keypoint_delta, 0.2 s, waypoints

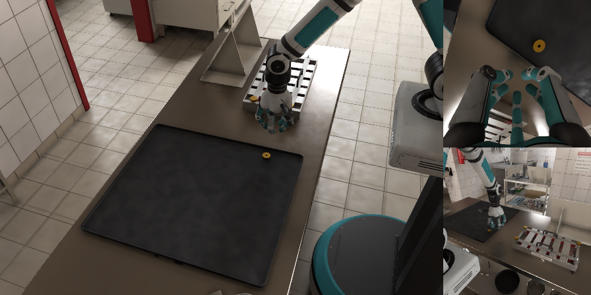R 142 846 983, 1 100 1, -78 0 62, 34, tips 0 -25 147, 24 -8 147, 15 20 146, -15 20 146, -24 -8 147. Base. Camera 933, -3 69 72, 100 4 0

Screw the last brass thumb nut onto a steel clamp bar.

R478526457509499504490499492t500500500i499501500m500499499r499500500l500500500 B500499500
